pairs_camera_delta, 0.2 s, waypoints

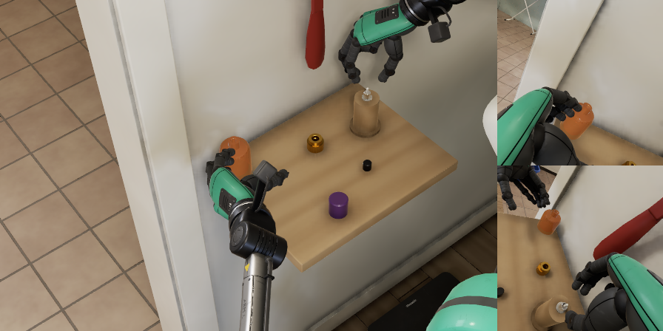R 206 -155 1406, 0 66 75, -99 -9 8, 29, tips 15 25 124, 24 69 126, 6 70 125, -10 40 66, -21 39 59. L 10 0 1348, 45 -34 83, 88 31 -35, 82, tips 15 2 124, 21 -96 125, 4 -95 125, -12 -96 122, -28 -97 106. Camera 1083, -6 -67 -74

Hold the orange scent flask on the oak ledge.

R: position x=+0 y=+0 z=+0 rotation rx=+0.0 ry=+0.0 rz=-0.1 grip=+1 thumb thumb_x=+0 thumb_y=+0 thumb_z=+0 index index_x=+0 index_y=+1 index_z=-1 middle middle_x=-1 middle_y=+0 middle_z=+0 ring ring_x=+0 ring_y=+0 ring_z=+0 little little_x=+0 little_y=+0 little_z=+0 | L: position x=-1 y=-3 z=+3 rotation rx=-0.3 ry=-6.7 rz=-8.0 thumb thumb_x=+0 thumb_y=+0 thumb_z=+0 index index_x=+0 index_y=+0 index_z=+0 middle middle_x=+0 middle_y=+0 middle_z=+0 ring ring_x=+0 ring_y=+0 ring_z=+0 little little_x=+0 little_y=+0 little_z=+0
